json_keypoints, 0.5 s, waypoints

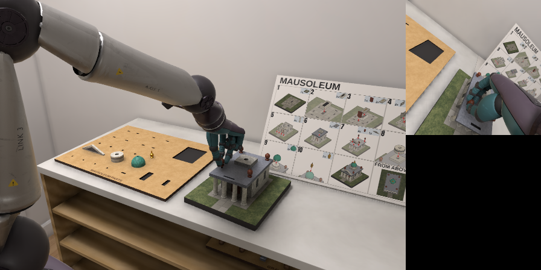R 528 -137 106, 4 -3 -100, 100 -7 4, 5, tips 15 36 124, 24 55 125, 6 57 125, -10 43 56, -22 42 51. Base. Camera -121 -458 486, 79 46 -40, 50 -86 0
{"arm": {"points": [524.0, -133.2, 225.9, 516.0, -136.1, 105.5, 540.5, -137.7, 106.5], "thumb": [14.8, 36.4, 124.0], "index": [23.6, 55.4, 125.1], "middle": [6.0, 56.7, 124.8], "ring": [-10.0, 43.2, 56.0], "little": [-22.0, 42.2, 50.5]}, "base": [0.0, 0.0, 0.000]}

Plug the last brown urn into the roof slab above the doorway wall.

{"arm": {"points": [523.8, -133.0, 221.2, 518.0, -136.2, 101.0, 538.0, -137.5, 101.7], "thumb": [15.8, 43.6, 122.0], "index": [22.7, 50.3, 123.6], "middle": [6.0, 52.8, 123.8], "ring": [-10.2, 42.6, 55.8], "little": [-22.0, 42.2, 51.6]}, "base": [0.0, 0.4, 0.000]}
